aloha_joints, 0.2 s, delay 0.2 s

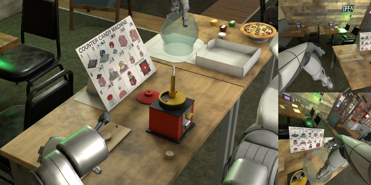R joints 129 82 -98 104 -92 92 -90, 561 -302 461, 10 9 -99, 71 -71 1, 96, tips 9 -5 135, 25 107 136, 6 109 135, -11 105 132. L joints -3 78 43 104 -78 86 -148, 443 449 392, 8 -54 -84, -99 -14 0, 104, tips 9 10 133, 25 -112 135, 6 -113 135, -11 -113 131. Torso joints 654. Base. Camera -109 1046 1092, 45 -71 -54, -85 -53 0
[-0.046, 1.366, 0.749, 1.821, -1.364, 1.493, -2.584, 1.00, 0.009, 0.010, 0.133, 0.025, -0.112, 0.135, 0.006, -0.113, 0.135, -0.011, -0.113, 0.131, 2.245, 1.427, -1.709, 1.815, -1.601, 1.614, -1.574, 0.93, 0.009, -0.005, 0.135, 0.025, 0.107, 0.136, 0.006, 0.109, 0.135, -0.011, 0.105, 0.132, 0.654, 0.000, 0.000, 0.000]

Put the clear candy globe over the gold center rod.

[-0.046, 1.365, 0.750, 1.823, -1.364, 1.492, -2.583, 1.00, 0.009, 0.010, 0.133, 0.025, -0.112, 0.135, 0.006, -0.113, 0.135, -0.011, -0.113, 0.131, 2.222, 1.307, -1.699, 1.910, -1.581, 1.605, -1.356, 0.79, 0.006, 0.026, 0.137, 0.023, 0.092, 0.138, 0.006, 0.096, 0.135, -0.010, 0.101, 0.132, 0.655, 0.000, 0.000, 0.000]
